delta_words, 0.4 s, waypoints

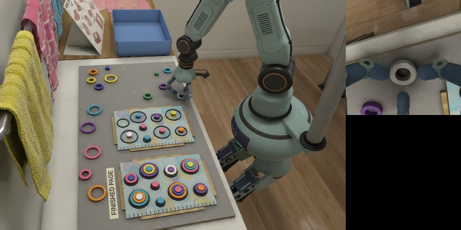R 110 808 999, 0 100 0, -55 0 -84, 40, tips 0 -28 132, 24 14 132, -24 14 132. Base. Camera 839, 6 68 73, 100 -9 0

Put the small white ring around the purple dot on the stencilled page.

R down 12 tipnear 1 open 1t500500500i500500500m500500500 B500500500
